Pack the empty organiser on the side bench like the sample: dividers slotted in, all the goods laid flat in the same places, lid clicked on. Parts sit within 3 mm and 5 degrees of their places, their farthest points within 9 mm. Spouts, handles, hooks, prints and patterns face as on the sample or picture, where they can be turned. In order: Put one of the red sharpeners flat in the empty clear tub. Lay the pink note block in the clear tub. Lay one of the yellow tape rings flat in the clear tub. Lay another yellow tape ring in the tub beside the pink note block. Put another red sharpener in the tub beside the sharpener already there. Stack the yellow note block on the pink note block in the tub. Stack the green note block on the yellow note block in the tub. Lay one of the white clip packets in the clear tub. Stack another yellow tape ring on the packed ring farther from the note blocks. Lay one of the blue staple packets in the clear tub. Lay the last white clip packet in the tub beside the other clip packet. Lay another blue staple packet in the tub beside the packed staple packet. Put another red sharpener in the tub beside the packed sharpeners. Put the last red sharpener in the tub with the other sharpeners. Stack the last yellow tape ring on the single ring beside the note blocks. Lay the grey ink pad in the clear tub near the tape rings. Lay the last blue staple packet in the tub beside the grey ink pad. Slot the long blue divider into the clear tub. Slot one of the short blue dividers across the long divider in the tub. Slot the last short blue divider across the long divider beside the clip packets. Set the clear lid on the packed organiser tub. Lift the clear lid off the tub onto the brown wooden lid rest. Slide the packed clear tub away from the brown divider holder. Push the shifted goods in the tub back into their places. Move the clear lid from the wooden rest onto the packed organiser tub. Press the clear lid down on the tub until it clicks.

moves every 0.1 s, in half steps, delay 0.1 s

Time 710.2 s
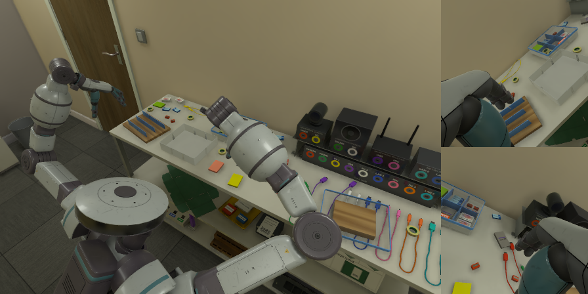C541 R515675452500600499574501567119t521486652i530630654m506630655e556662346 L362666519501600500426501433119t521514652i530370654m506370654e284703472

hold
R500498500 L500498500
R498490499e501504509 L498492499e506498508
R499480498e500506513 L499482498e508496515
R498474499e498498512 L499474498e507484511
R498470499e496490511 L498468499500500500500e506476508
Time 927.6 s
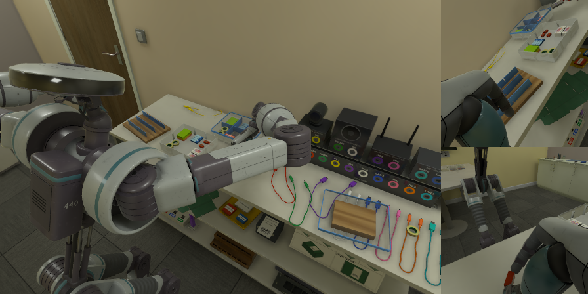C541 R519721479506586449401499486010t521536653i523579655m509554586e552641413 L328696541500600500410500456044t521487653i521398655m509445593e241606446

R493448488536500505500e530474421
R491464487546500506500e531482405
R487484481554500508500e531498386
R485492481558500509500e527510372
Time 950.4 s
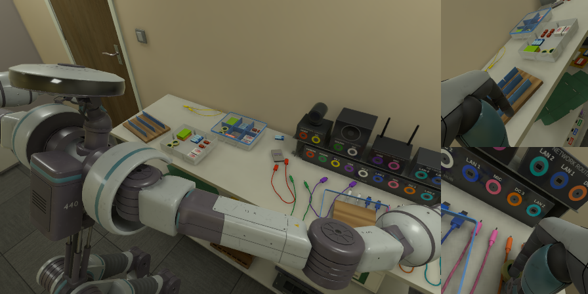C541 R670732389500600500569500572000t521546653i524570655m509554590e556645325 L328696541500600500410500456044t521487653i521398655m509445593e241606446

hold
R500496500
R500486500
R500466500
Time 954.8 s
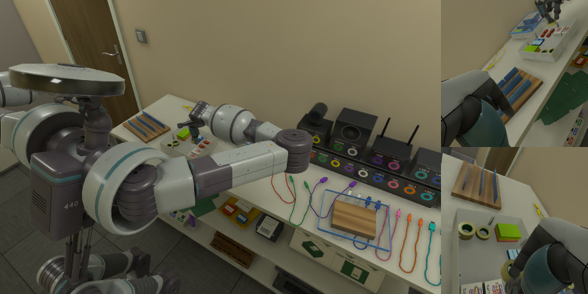C541 R456714515500600499467501595000t521546653i524570655m509554587e551646414 L328696541500600500410500456044t521487653i521398655m509445593e241606446

R393504561502484501500e436508600
R414512549502488501500
R441520534
R474514517
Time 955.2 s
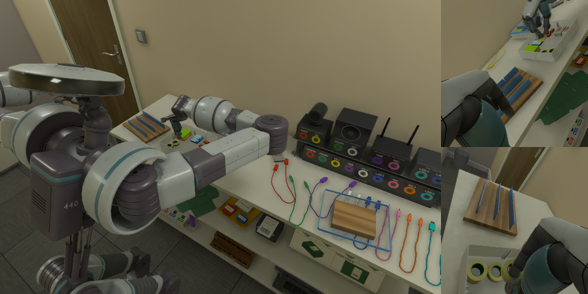C541 R433715527500600499457501590000t521546653i524570655m509554587e537647436 L328697541500600500410500456044t521487653i521398655m509445593e241606446

R494504505
hold
hold
R501514498
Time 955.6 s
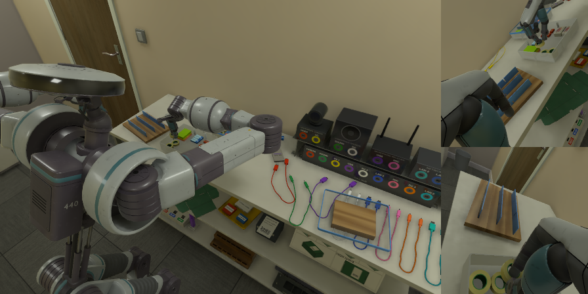C541 R430717530500600500457500590000t521546653i524570655m509554587e535649439 L328696541500600500410500456044t521487653i521398655m509445593e241607446

R501526498
R502536499
R502538501e499518498
R500536500
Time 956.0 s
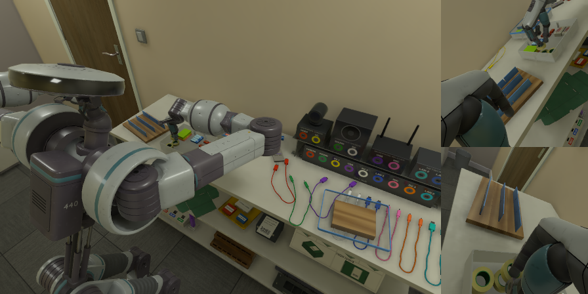C541 R430721529500600500457500590000t521546653i524570655m509554587e534653439 L328696541500600500410500456044t521487653i521398655m509445593e241607446

R498526499
R500518500
R500510500
hold
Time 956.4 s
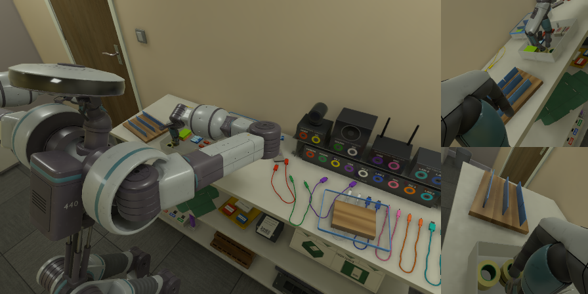C541 R430727529500600500457500590000t521546653i524570655m509554587e534656438 L328696541500600500410500456044t521487653i521398655m509445593e241607446

R500502500
hold
hold
Rt501503499i500497499m500500499
Rt500501500i500499500
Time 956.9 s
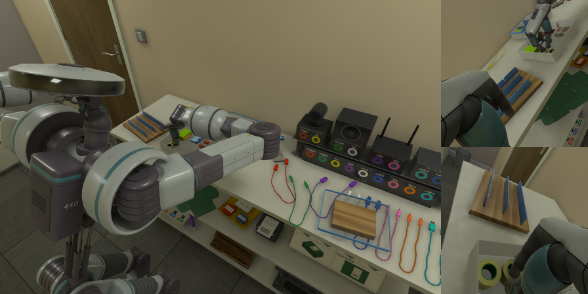C541 R430728529500600500457500590000t521546653i524570655m509554587e534656438 L328696541500600500410500456044t521487653i521398655m509445593e241607446

Rt500499500i500501500m500500501
Rm500500501
Rt500499500i500501500
Rt500499500i500501500
Rt500497500i500503500
hold
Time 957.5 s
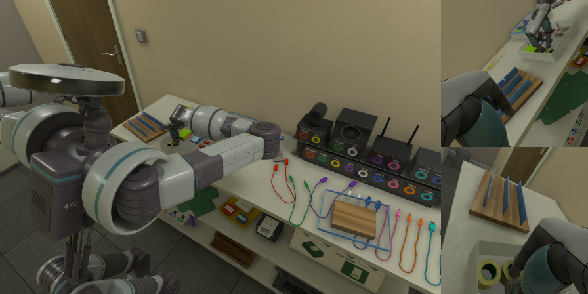C541 R430728529500600500457500590000t521544653i524572655m509554587e534656438 L328696541500600500410500456044t521487653i521398655m509445593e241607446

Rm500500502
Rm500500503
Rm500499504
Rm500500503
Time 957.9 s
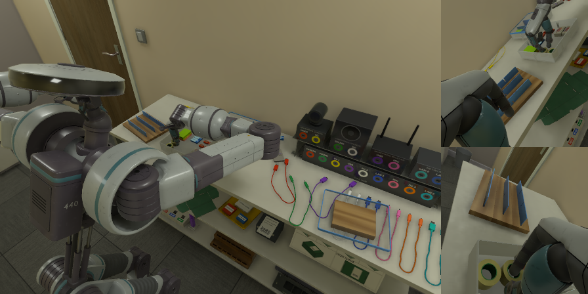C541 R430728529500600500457500590002t521542653i524574655m509554589e534656438 L328696541500600500410500456044t521487653i521398655m509445593e241607446

Rm500500503
hold
hold
R500486500 L511498497500508500500
R502470499 L526496496500518500500
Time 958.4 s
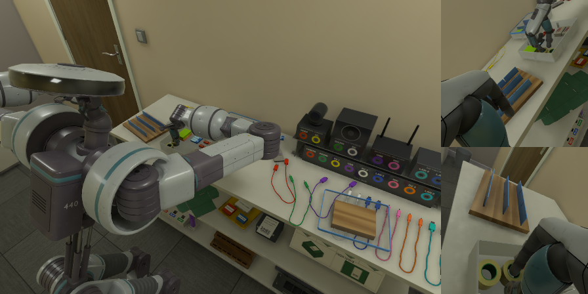C541 R430728529500600500457500590002t521542653i524574655m509554593e534656438 L328696541500600500410500456044t521487653i521398655m509445593e241607446

R511450493500498500500 L552494493500536500500
R520438481500494500500e525452480 L576492490500552500500
R540436466500492500500e540446460 L598490486500566500500
R559442451498488499500e550452438 L614486483498576499500
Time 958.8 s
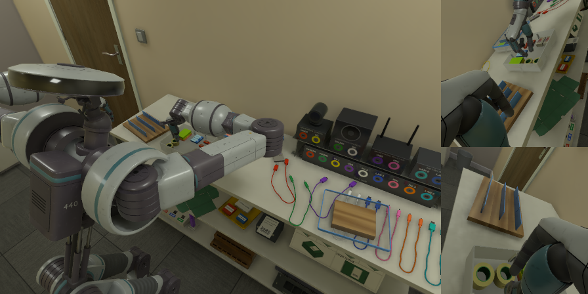C541 R432718527500600500455500589002t521542653i524574655m509554593e537650436 L339695539500600501402500479044t521487653i521398655m509445593e242613455

R576452436498484501500e559456416 L621486481498582501500
R590460425498482501500e566460395 L620486483499582502500
R594466420498480501500e560468387 L616486483500578500500
R589464421498480499500e552472386 L612486482498574499500
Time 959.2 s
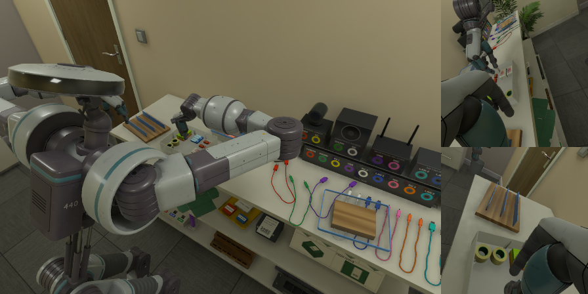C541 R447708514500600500446500584002t521542653i524574655m509554593e549641419 L364692536500600501407500537044t521487653i521398655m509445593e252626484

R587466422498482499500e543476388 L610488484499574502500
R586468424498482501500e538482384 L609490485499574502500
R588466425498482501500e529486385 L611488486499574502500
R588466425498482499500e522490388 L611488486499574502500
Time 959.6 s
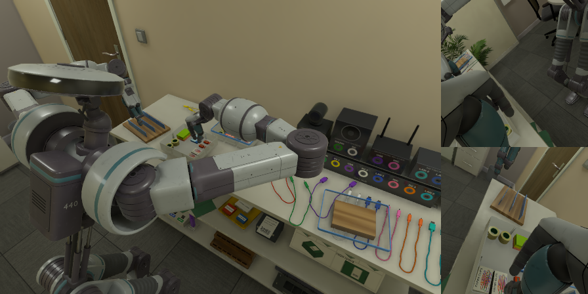C541 R466700498500600500435500576002t521542653i524574655m509554593e559636394 L388690532500600501441500581044t521487653i521398655m509445593e275640512

R591466423498480499500e519492384 L605488484499570502500
R592466418498480501500e511494384 L596490486499564502500
R589464421498480501500e504496392 L577492488502552501500
R581466429498482499500e499496408 L552492493502534501500
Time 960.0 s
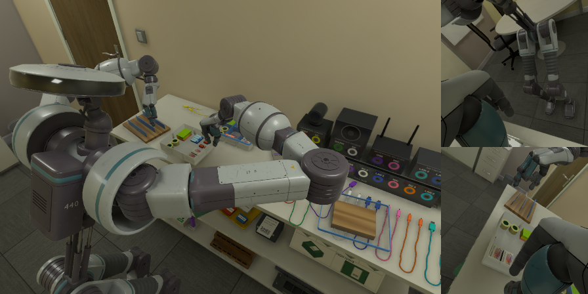C541 R484693481500600501425500566002t521542653i524574655m509554593e563634369 L410687529500600499489501599044t521487653i521398655m509445593e306650532

R562478442496486499500e498498430 L526500496500518500500
R541484462496492499500 L509500499500508500500
R522490482498496499500
R510496495498498499500 L499500502
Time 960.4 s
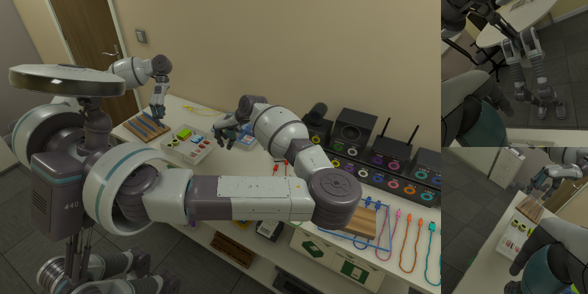C541 R498687469500600500418500558002t521542653i524574655m509554593e562633352 L418686527500600500507500600044t521487653i521398655m509445593e318651537

hold
R502502501
hold
hold
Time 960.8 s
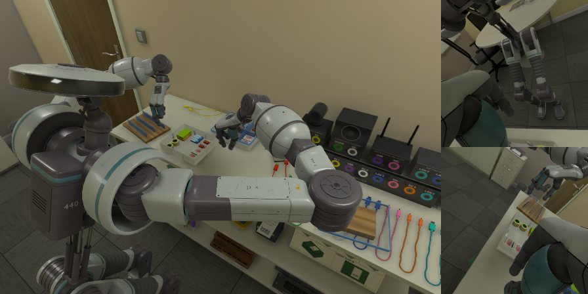C541 R499686468500600500418500557002t521542653i524574655m509554593e562633352 L418686528500600500507500600044t521487653i521398655m509445593e319651537

hold
B502496500
B506489501
B511482501
B515475501
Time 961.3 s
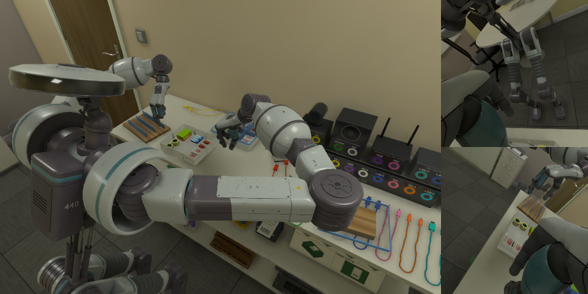C541 R500686468501600500418501557002t521542653i524574655m509554593e564633351 L419686528500600500507500600044t521487653i521398655m509445593e320651537

B517470501
B518468502
B518469502
B517471502
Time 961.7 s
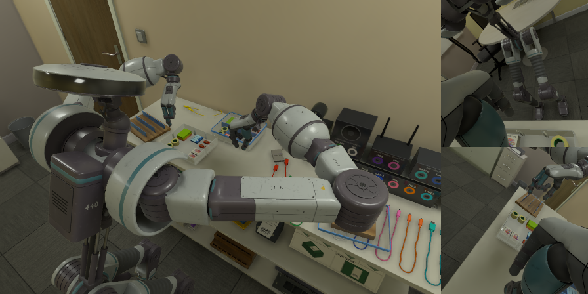C541 R515687467500600500417500556002t521542653i524574655m509554593e578633351 L434686526500600500506500600044t521487653i521398655m509445593e334651535

B514476501
B510482501
B506490500
hold
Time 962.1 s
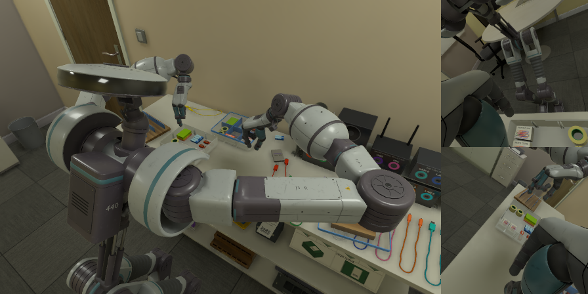C541 R528687467500600500417500556002t521542653i524574655m509554593e591633351 L446686526500600500506500600044t521487653i521398655m509445593e346651534

hold
hold
hold
hold
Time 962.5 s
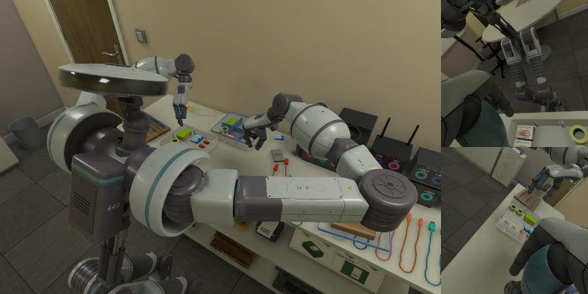C541 R527686467500600500417500556002t521542653i524574655m509554593e591633351 L445686526500600500506500600044t521487653i521398655m509445593e346651534

hold
hold
hold
hold
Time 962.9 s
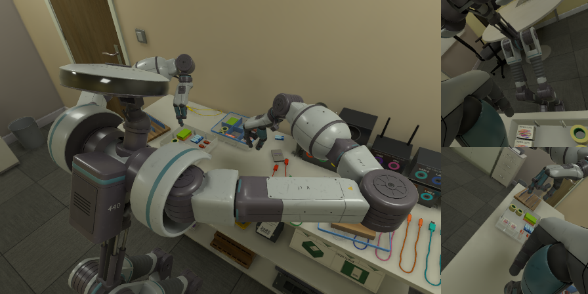C541 R528686467500600500417500556002t521542653i524574655m509554593e592633351 L446686525500600500506500600044t521487653i521398655m509445593e346651534

Le498484501
Le495466503
Le493456502
Le491454501
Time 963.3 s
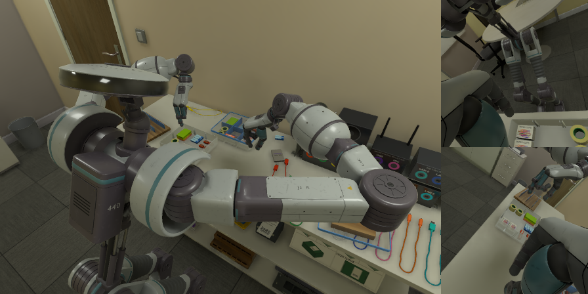C541 R528686467500600500417500556002t521542653i524574655m509554593e592633351 L446686526500600500506500600044t521487653i521398655m509445593e346647534

Le498456501
Le496458501
Le498458499
L501502498e498460499
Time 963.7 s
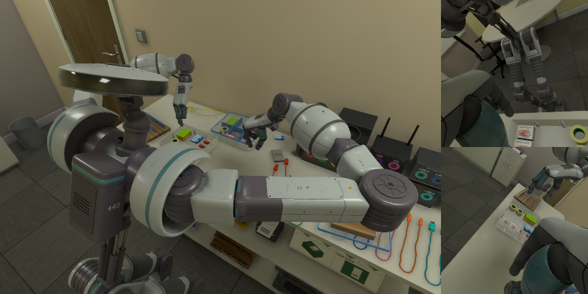C541 R528686467500600500417500556002t521542653i524574655m509554593e592633351 L446686526500600501506499600044t521487653i521398655m509445593e345638535

Le498458499
Le498462499
Le499458498
Le505454497
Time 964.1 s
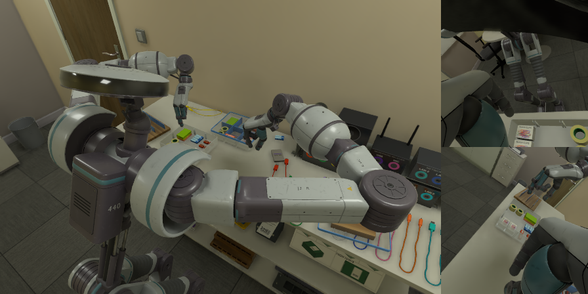C541 R528687467500600500417500556002t521542653i524574655m509554593e592634351 L446687525500600500506500600044t521487653i521398655m509445593e345629534

L500498500e505454497
Re501502498 Le505460497
Le507460496
Le506458495
